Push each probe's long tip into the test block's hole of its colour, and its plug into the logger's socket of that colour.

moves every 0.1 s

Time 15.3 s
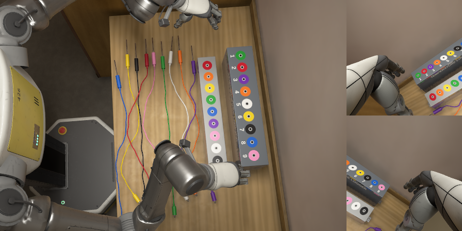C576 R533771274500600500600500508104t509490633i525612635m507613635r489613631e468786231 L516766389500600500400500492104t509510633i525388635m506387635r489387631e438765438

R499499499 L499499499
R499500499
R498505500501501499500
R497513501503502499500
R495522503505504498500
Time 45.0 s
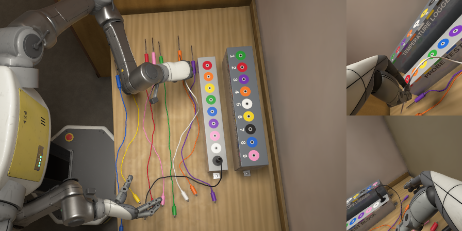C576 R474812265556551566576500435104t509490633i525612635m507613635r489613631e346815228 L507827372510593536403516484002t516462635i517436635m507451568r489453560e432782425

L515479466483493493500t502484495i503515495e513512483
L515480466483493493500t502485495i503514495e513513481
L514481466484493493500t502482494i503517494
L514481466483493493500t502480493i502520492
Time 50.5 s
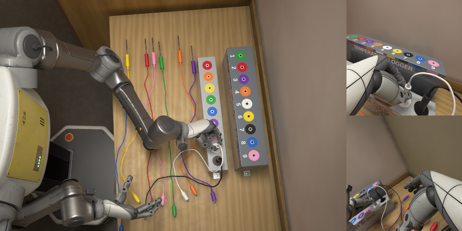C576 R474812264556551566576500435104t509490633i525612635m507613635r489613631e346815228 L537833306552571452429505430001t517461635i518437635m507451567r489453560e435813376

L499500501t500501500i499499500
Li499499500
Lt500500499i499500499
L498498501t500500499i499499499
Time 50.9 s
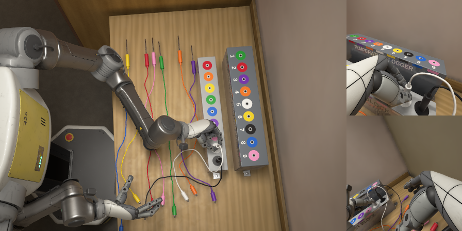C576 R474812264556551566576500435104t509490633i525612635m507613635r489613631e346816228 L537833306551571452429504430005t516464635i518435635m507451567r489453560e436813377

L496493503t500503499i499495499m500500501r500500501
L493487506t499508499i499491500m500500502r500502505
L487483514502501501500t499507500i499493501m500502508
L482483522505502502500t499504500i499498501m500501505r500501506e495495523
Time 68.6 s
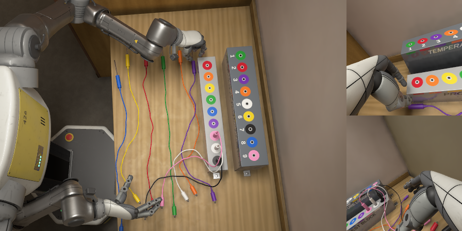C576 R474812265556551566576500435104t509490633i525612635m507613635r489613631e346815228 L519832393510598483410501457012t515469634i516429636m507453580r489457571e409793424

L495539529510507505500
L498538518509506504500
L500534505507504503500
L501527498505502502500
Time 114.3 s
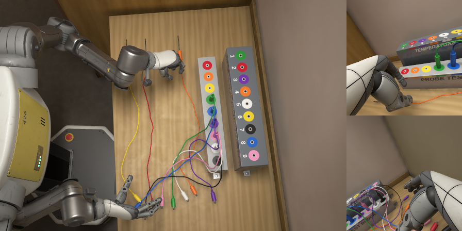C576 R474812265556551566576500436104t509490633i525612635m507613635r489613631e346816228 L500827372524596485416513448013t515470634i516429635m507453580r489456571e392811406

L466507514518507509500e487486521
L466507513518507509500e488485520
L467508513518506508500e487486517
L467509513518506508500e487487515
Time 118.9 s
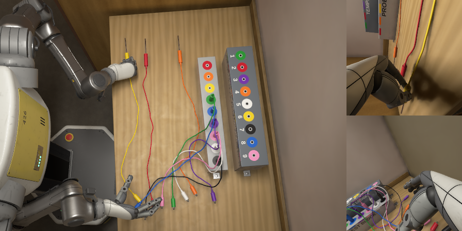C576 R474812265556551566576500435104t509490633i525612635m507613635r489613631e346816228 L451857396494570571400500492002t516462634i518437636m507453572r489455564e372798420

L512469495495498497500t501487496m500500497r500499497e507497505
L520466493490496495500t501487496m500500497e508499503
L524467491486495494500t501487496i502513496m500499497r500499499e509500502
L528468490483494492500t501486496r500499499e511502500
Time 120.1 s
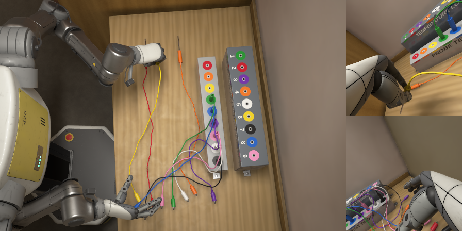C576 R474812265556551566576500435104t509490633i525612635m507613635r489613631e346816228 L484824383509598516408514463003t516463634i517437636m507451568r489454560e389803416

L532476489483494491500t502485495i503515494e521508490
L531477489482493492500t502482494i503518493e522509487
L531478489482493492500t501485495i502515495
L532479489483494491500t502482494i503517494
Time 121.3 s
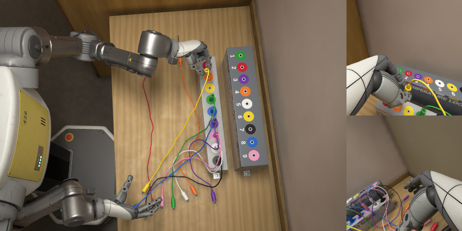C576 R474812265556551566576500435104t509490633i525612635m507613635r489613631e346816228 L528803367545576454427502432002t516462634i518438636m507452568r489454560e415815393

L517512492492497495500t503472488
L507511496t504472488
L501504499499499499500t504472488
Lt503479493i502521492
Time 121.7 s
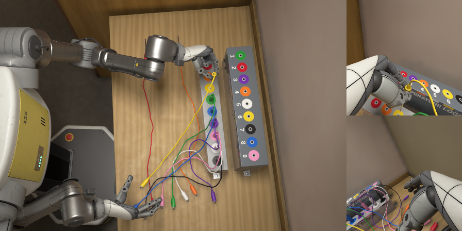C576 R474812265556551566576500435104t509490633i525612635m507613635r489613631e346816228 L533806365549571450429500430001t517462634i519437636m507452568r489454560e415817387

Lt502487496i500513496
hold
hold
hold
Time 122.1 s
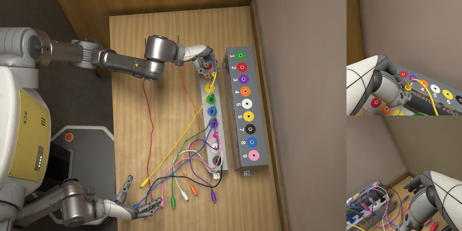C576 R474812265556551566576500435104t509490633i525612635m507613635r489613631e346816228 L533806365550571450429500430002t516462634i517437636m507452568r489454560e415817387

L498512500501500497500
L497523500502500495500
L497522500501500496500t503485495i503515494
L498512500t503483494i503518493
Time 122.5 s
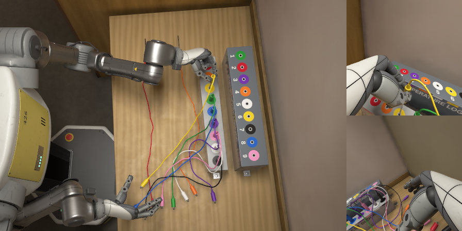C576 R474812265556551566576500435104t509490633i525612635m507613635r489613631e346816228 L532812365552570451429504430002t516462634i517437636m507452568r489454560e409819385

L499507500t503485495i503516494
L500505500t502487496i502513496
hold
L499500500
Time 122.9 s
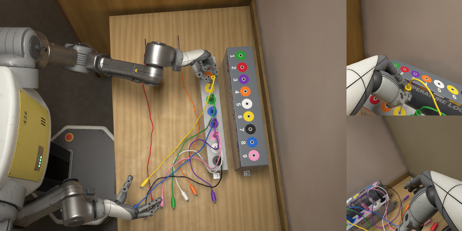C576 R474812265556551566576500435104t509490633i525612635m507613635r489613631e346816228 L533815365553569451429504430002t516462634i517436636m507452568r489454560e408819384

Li502514495
hold
L499500499t503485495i503516494
L499505499t503481493i503519492
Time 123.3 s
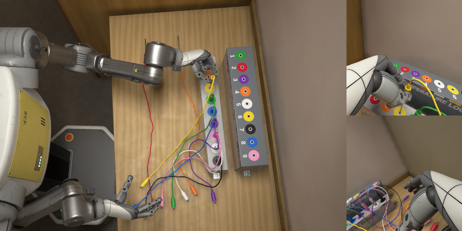C576 R474812265556551566576500435104t509490633i525612635m507613635r489613631e346816228 L533815365553569451429504430002t516463634i517437636m507452568r489454560e408820384

L499510499t503480493
L499512500t503480493e494500500
L498512500t503480493
L498513500
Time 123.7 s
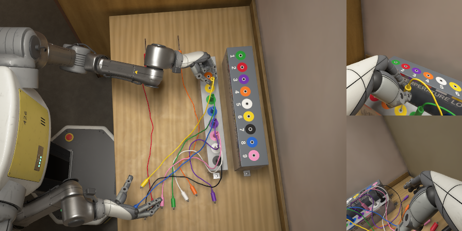C576 R474812265556551566576500435104t509490633i525612635m507613635r489613631e346815228 L533820365553569451429504430002t516462634i517437636m507452568r489454560e406820384

L499513499
L499513499
L499515499t504476491i504523491
L499516500t504473488i505527488
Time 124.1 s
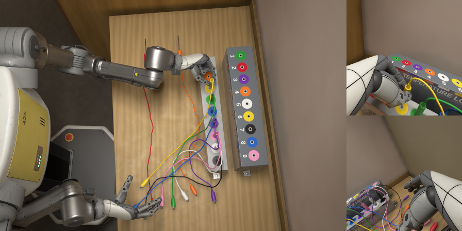C576 R474812264556551566576500435104t509490633i525612635m507613635r489613631e346815228 L532824365553569450429505430002t517462634i517437635m507452568r489454560e404820382

L499519500t505469486i506531485
L500518500t505466484i507535482
L500518500t506463482i508538479
L500517499t506461480i508540477
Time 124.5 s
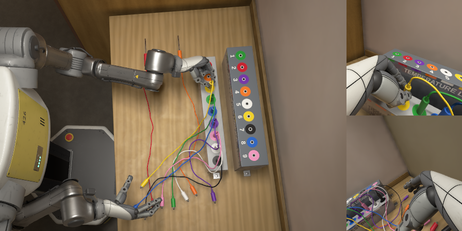C576 R474812264556551566576500435104t509490633i525612635m507613635r489613631e346815228 L532830365553569450429505430001t517461634i517437636m507452568r489454560e403821380

L501516499t506461479
L501512499t506461480
Lt505461480
Lt505462480
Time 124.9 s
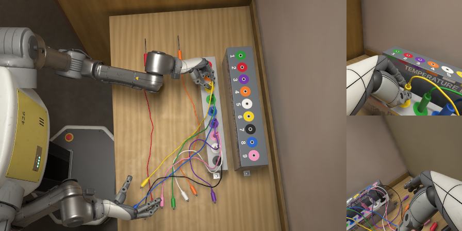C576 R474812264556550566576500435104t509490633i525612635m507613635r489613631e346815228 L532833365554568451429505430000t517461634i517437636m507452568r489454560e402821379

Lt505462480
L501508500t504470487i506531485
L500504500t501489497i502511497
L500501500t500501500i500499500
L500501500
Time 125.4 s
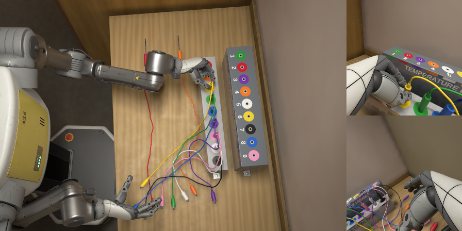C576 R474812265556551566576500435104t509490633i525612635m507613635r489613631e346815228 L532832365553569451429504430003t516463634i518435636m507452568r489454560e402822379

hold
L499499500t500500499i500499500
L498497500t500501500i500497500
L496492503t499506500i499493500m500501503r500501503e499498507
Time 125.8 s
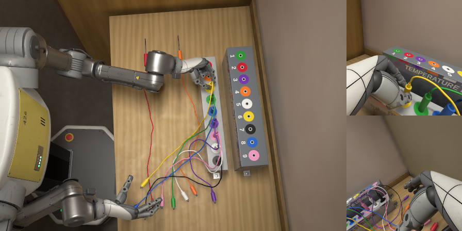C576 R474812265556551566576500435104t509490633i525612635m507613635r489613631e346815228 L532833365553569451429504430006t516465634i517433636m507452568r489454560e402822380

L493487506501500500500t499507500m500501505r500501506e497497512
L488483511503501501500t499505500i499497499m500501508r500501506
L484482515507502503500t500501500m500501507r500501506
L484485516511504506500i500501500m500499504r500501505
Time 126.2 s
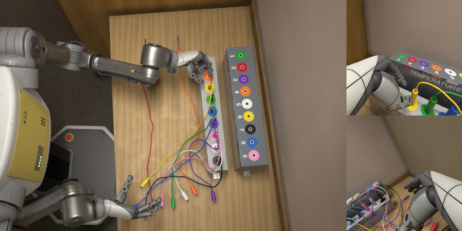C576 R474812265556551566576500436104t509490633i525612635m507613635r489613631e346815228 L527826370550574455428507431013t515470634i516429635m507453576r489455568e400820386

L486492515515506508500m500500502r500502504
L489497513517506508500m500500502
L489499513518506508500m500500502
L489501513517506509500m500500502r500500501
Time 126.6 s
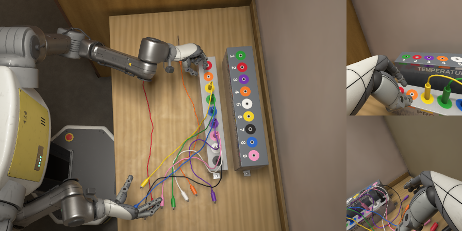C576 R474812265556551566576500435104t509490633i525612635m507613635r489613631e346815228 L523826376539586468422513439013t515470634i517429636m507453578r489457571e402815397

L489502513517506509500m500500502
L489503512517506509500
L490504512517506508500e507486521
L490506511517506508500
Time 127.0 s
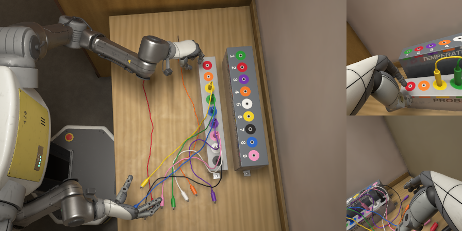C576 R474812265556551566576500435104t509490633i525612635m507613635r489613631e346815228 L518828383525596490415517451012t515470634i517429636m507453580r489457571e404810406

L490507511517506509500
L490508511518506509500
L491508511518506508500
L491509510517506508500
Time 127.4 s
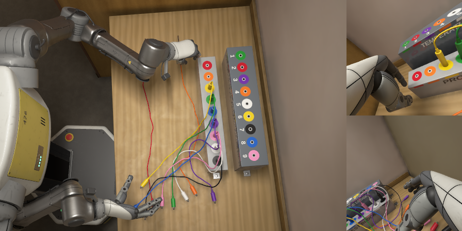C576 R474812265556551566576500435104t509490633i525612635m507613635r489613631e346815228 L514832388514598510410517461012t515470634i517429636m507453580r489457571e406805412

L490510509517506509500
L490512509517506509500
L491512509517505508500
L492513508517505508500e508493506
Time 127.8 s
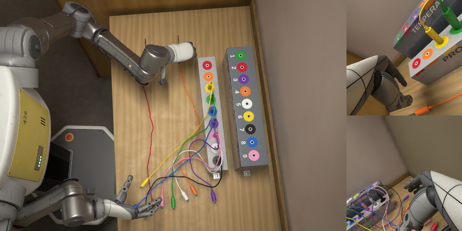C576 R474812265556551566576500435104t509490633i525612635m507613635r489613631e346815228 L510837394504593536405514474012t515470634i517429636m507453580r489457571e408803415

L493514507517506508500
L493516507517506509500
L493517506517506509500
L494518504517506508500
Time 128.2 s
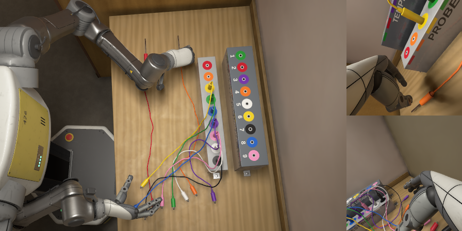C576 R474812265556551566576500435104t509490633i525612635m507613635r489613631e346815228 L507844398497582557401507484012t515470634i517429636m507453580r489457571e412801416

L495519503517506508500
L496520502514505507500
L497520501510503505500
L497513500505502502500
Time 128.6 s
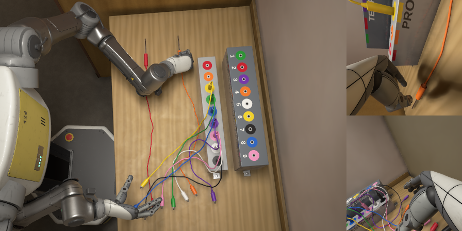C576 R474812265556551566576500435104t509490633i525612635m507613635r489613631e346815228 L506852399494570571400500491012t515470634i517429636m507453580r489457571e414802413

L498504500502501501500
hold
hold
L501509501500499499500
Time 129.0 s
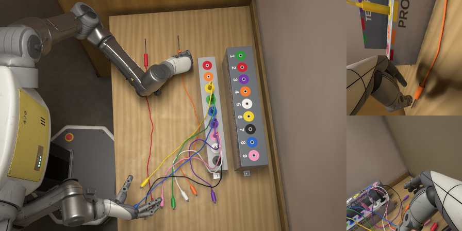C576 R474812265556551566576500435104t509490633i525612635m507613635r489613631e346815228 L505852400494569572400500492012t515470634i517429636m507453580r489457571e414802413

L502519502e502503496
L501522502499499500500
L500517501
L499512500
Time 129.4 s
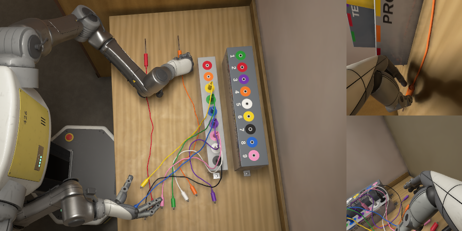C576 R474812265556551566576500435104t509490633i525612635m507613635r489613631e346816228 L506861401493570571400500490012t515470634i517429636m507453580r489457571e415804411

L499508499
hold
hold
L499501499500500500500
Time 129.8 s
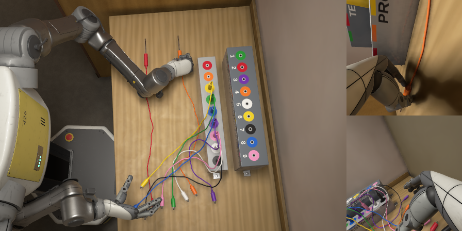C576 R474812265556551566576500435104t509490633i525612635m507613635r489613631e346815228 L506862401493570571400500490012t515470634i516429636m507453580r489457571e415804410

hold
Lt500499500i500502500
Lt501496500i501505500
hold
Li501506500
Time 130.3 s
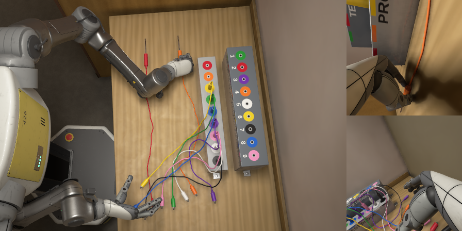C576 R474812265556551566576500435104t509490633i525612635m507613635r489613631e346816228 L506862400493569572400501490009t516467634i516431636m507453580r489457571e415804410

Lt501497500i501508499
Lt500497500i501508499
Lt500497500i501509499
Lt500497500i501509499
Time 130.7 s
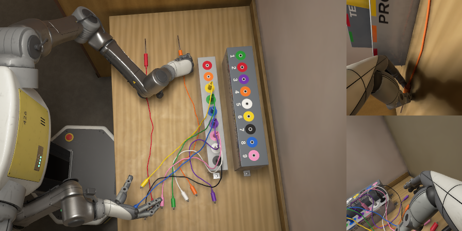C576 R474812265556551566576500435104t509490633i525612635m507613635r489613631e346816228 L507862400494569572400501490005t516464634i516434637m507453580r489457571e415804410

Lt500496500i501509499
Lt500496499i501510497
Lt501486495i503520492m500500498r500499497
Lt503476490i506529487m500500496r500500497
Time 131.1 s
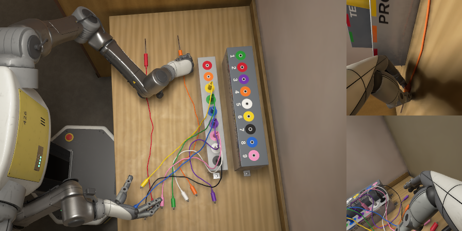C576 R474812265556551566576500435104t509490633i525612635m507613635r489613631e346816228 L507862400494569572400501490003t516463634i517436637m507453580r489457571e415804410

L498501500t503473488i506530485r500500497
L498497500t503473489i506530486m500500497r500500497
L498493500t503474489m500500497r500500497
L498486500t502476491i505527489m500500497r500500497
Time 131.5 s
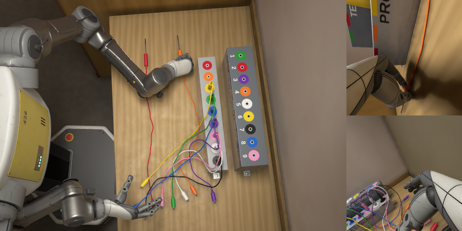C576 R474812265556551566576500435104t509490633i525612635m507613635r489613631e346816228 L506861401493570571400500490001t516462634i517438636m507453575r489456566e415804411

L499481499t501484495i503518494m500500497r500499497
L499473499498499499500t501488496i503515495m500500497r500499497
L498465499495498497500t501488496m500500497r500499497e498491511
L497461498489496495500t501487496m500500497r500499497e494490513
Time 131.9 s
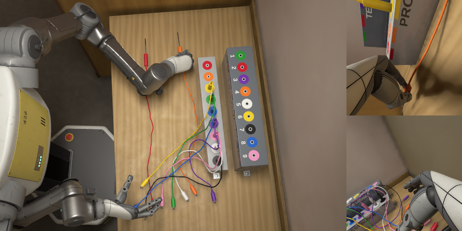C576 R474812265556551566576500436104t509490633i525612635m507613635r489613631e346815228 L506851400494572569401502489002t516463634i518438636m507453571r489455563e414802414

L496460498485494493500t501484495i502518493m500500497e491492512
L496461497483493492500t502481494i502520492m500499498r500499498e490495509
L497460496483493492500t503478492i504522491m500499498r500499499
L497461495483494492500t503475490i505525489m500499499
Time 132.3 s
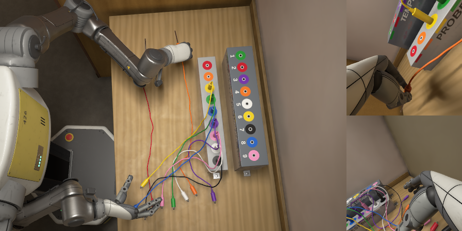C576 R474812265556551566576500436104t509490633i525612635m507613635r489613631e346815228 L505836399497587550403508479002t516463634i521438637m507452568r489454560e410799418

L498462494483494492500t504473489i502528487
L498463493483494492500t504473488i495529485
L500462492483493492500t504472488i503529486e498501500
L501463491483493492500t504473489e501502498
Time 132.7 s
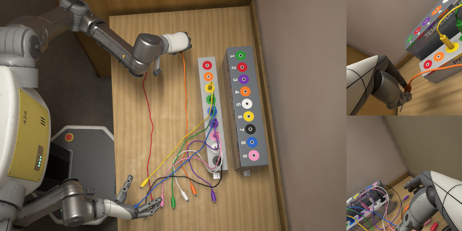C576 R474812265556551566576500436104t509490633i525612635m507613635r489613631e346815228 L505821395504596527406513468002t516463634i518438636m507452568r489454560e407799419

L502463491483493492500e503504496
L504465490483494492500e505506493
L506465489483494491500e508506491
L509467488483494491500
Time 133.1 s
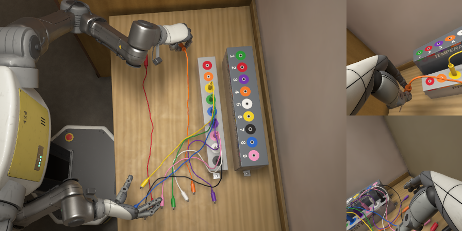C576 R474812265556551566576500435104t509490633i525612635m507613635r489613631e346816228 L507807390514599503411514456002t516463634i518438636m507452568r489454560e409801416

L511468488483493492500
L515471487483493492500
L519474486483494492500
L523480485483494491500
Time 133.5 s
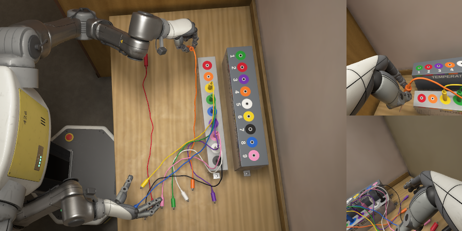C576 R474812265556551566576500435104t509490633i525612635m507613635r489613631e346816228 L514795385526595481417512445002t516463634i518438636m507452568r489454560e416804410

L526486485483494491500
L527498487483494491500t505475490i504526488
L527509488483493491500t505478492i504523490
L522520491483493491500t505474490i504526489
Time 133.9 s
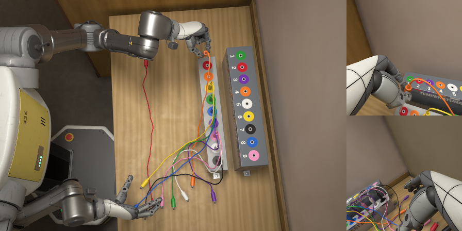C576 R474812265556551566576500435104t509490633i525612635m507613635r489613631e346816228 L526793379540584462424507436002t516463634i517438636m507452568r489454560e421810399

L516528494484494492500t506472488i506528487
L508531497487495493500e477516477
L503528499491496495500
L499518500
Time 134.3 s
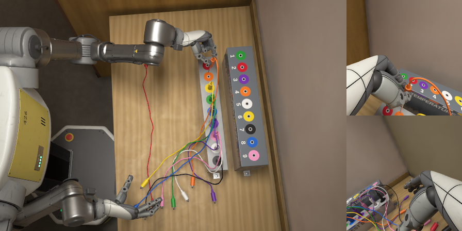C576 R474812265556551566576500435104t509490633i525612635m507613635r489613631e346815228 L532803377549572451428501430002t516462634i517438636m507452568r489454560e413816389

Lt505476491i505526489
L499500499t504484495i503517494
Lt504487496i502514495
Lt504487496
